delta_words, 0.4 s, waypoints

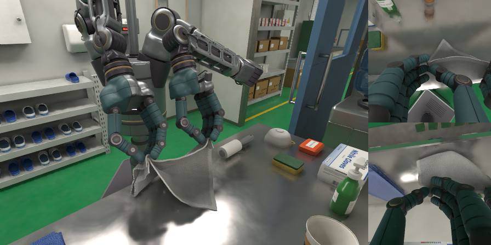R -116 342 528, 31 84 -44, 83 -1 56, 4, tips 0 -16 229, 37 16 233, 0 17 233, -37 15 233. L 69 343 640, 28 86 -42, -84 0 -55, 2, tips 0 14 229, 37 -12 233, 0 -16 234, -37 -13 233. Camera 493, 0 42 91, 100 -1 0

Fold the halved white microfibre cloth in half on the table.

R right 1 down 2 near 1 tipleft 1 close 3t500501499i500500500m500498499r500500500 L right 1 down 1 tipaway 0 close 2t500499500i500500500m500502499r500499500
